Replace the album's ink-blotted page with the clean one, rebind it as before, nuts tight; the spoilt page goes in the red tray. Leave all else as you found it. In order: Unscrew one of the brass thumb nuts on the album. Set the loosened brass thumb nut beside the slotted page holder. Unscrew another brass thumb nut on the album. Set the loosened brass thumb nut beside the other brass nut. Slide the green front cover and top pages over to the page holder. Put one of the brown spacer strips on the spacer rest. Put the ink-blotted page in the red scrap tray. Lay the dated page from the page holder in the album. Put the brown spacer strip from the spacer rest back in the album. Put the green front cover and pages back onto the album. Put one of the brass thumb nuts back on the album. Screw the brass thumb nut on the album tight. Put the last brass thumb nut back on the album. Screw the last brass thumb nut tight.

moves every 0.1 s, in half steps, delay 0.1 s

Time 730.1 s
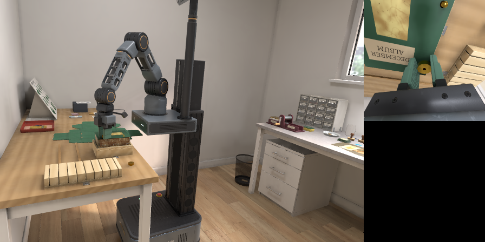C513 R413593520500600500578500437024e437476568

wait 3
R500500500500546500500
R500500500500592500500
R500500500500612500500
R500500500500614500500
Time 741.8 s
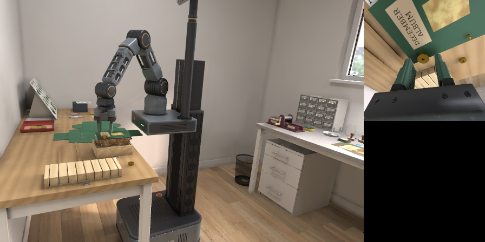C513 R414585519500600500596500528040e440472572

R539494477500418500500
R543500474500420500500
R543500474500420500500
R543500474500420500500
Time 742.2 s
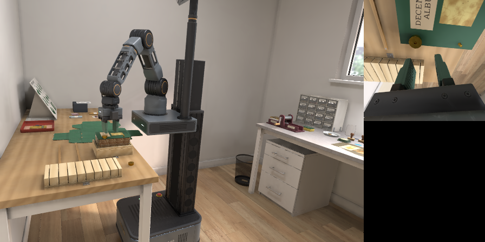C513 R423583514500600500563500577040e444473570

R543500474500420500500
R543500474500420500500
R542500476500418500500
R540500475500418500500
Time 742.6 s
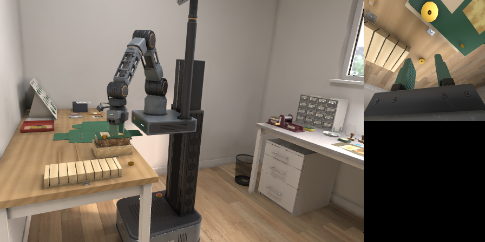C513 R432583509500600500509500600040e448474567

R543500474500418500500
R543500474500420500500
R543500474500420500500
R542502476500420500500
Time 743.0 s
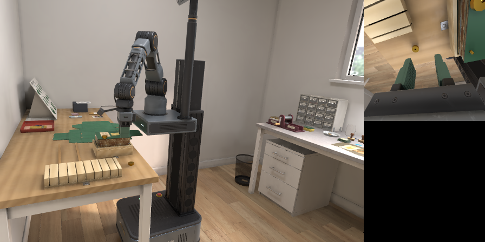C513 R441584503500600500451500587040e452475564

R539508477500420500500
R530536482500424500500
R517568487500428500500
R506590495500438500500
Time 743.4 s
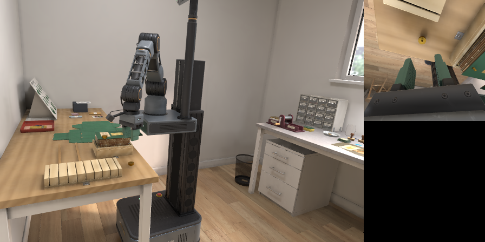C513 R448589499500600500412500547040e455480558

R501592498500448500500
R502574501500462500500
R500550500498474499500
R500524500
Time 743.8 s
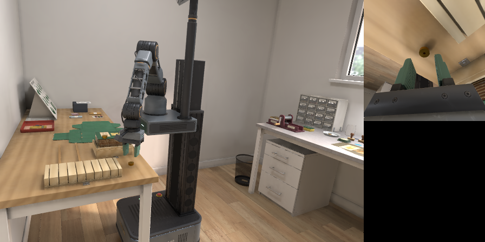C513 R449606499500600501401500514040e454490550

R499506502500496500500
hold
hold
R498516499
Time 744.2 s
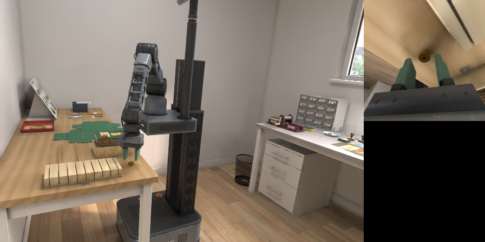C513 R449608499500600500400500510040e454490550

R498534499
R498536499
R500528500500500500460
R500516500
